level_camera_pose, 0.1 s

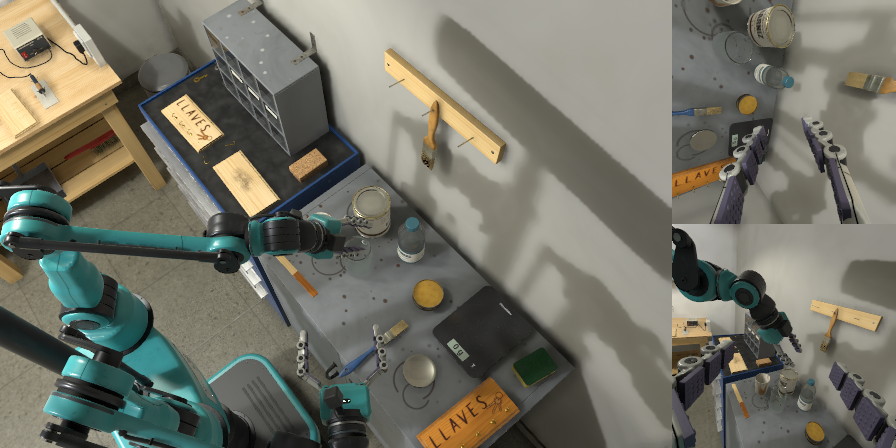R -82 989 325, -7 7 99, 100 5 7, 116. L -46 1122 580, 55 76 36, 32 -58 75, 50. Camera 1509, -8 87 48, 100 9 0
R480747331493507599600505507116 L488780395555576536532442575050

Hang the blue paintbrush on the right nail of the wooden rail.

L484789384553577534563437546050
